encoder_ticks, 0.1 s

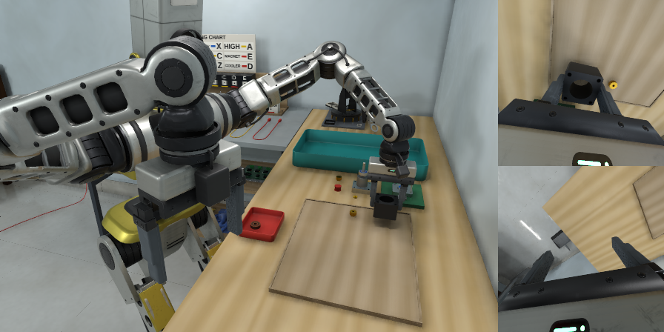R joints 125 44 -100 83 -67 107 -141, 462 -257 1099, 0 0 -100, 0 100 0, 110. L joints -46 128 24 96 116 -61 135, 443 375 868, 0 0 -100, -91 -40 0, 57. Torso joints 337. Base. Camera 758 -473 1369, -63 65 -42, 73 68 -3
3465,2553,905,2987,1284,3264,448,110,1523,3500,2316,3138,3364,1351,3588,57,337,0,0,2048

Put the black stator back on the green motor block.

3466,2554,905,2989,1284,3264,448,110,1595,3461,2302,3110,3373,1275,3530,47,337,0,0,2048
